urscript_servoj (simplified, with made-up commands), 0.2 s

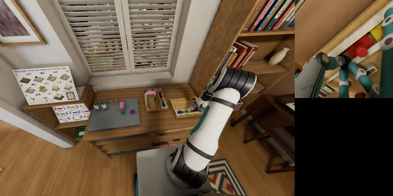R joints 41 39 98 3 42 -38, 487 -363 63, 3 1 -100, 100 -8 3, 9, tips 0 -11 145, 100 -32 140, 7 11 146, -8 11 146, -89 -29 145. Torso joints 644. Base. Head -8 48. Camera 20 173 814, 66 -9 -74, -14 -99 0
servoj([0.7184, 0.6811, 1.7173, 0.0459, 0.7251, -0.6676])
rq_move(241)
set_thumb([0.000, -0.011, 0.145])
set_index([0.100, -0.032, 0.140])
set_middle([0.007, 0.011, 0.146])
set_ring([-0.008, 0.011, 0.146])
set_little([-0.089, -0.029, 0.145])
set_torso([0.644])
set_base([0.000, 0.000, 0.0000])
set_head([-0.1407, 0.8381])

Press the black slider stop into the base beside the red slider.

servoj([0.7190, 0.6903, 1.7170, 0.0466, 0.7157, -0.6690])
rq_move(208)
set_thumb([0.000, 0.022, 0.117])
set_index([0.100, -0.033, 0.140])
set_middle([-0.015, -0.017, 0.115])
set_ring([0.014, -0.018, 0.115])
set_base([0.000, 0.000, 0.0001])
